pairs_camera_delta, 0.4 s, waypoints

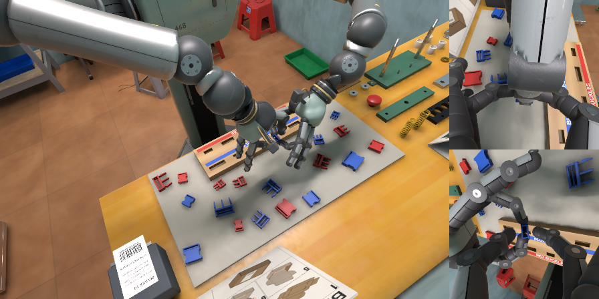R 125 -33 617, 55 29 79, -70 66 25, 22, tips 0 -20 145, 23 103 129, 0 19 147, -23 102 129. L 133 -22 635, -63 71 32, -47 -68 57, 16, tips 0 19 128, 23 -79 145, 0 -15 130, -23 -79 145. Base. Camera 646, -12 -58 -80

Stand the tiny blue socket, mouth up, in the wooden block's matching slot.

R: position x=+3 y=+3 z=+6 rotation rx=+0.0 ry=+0.1 rz=+0.0 grip=-10 thumb thumb_x=+0 thumb_y=+5 thumb_z=+0 index index_x=+0 index_y=+0 index_z=+0 middle middle_x=+0 middle_y=-6 middle_z=+0 ring ring_x=+0 ring_y=+0 ring_z=+0 | L: position x=-1 y=+0 z=+0 grip=-14 thumb thumb_x=+0 thumb_y=-8 thumb_z=-4 index index_x=+0 index_y=+0 index_z=+0 middle middle_x=+0 middle_y=+13 middle_z=-7 ring ring_x=+0 ring_y=+0 ring_z=+0 | base forward=+0 left=+0 turn_left=+0.0
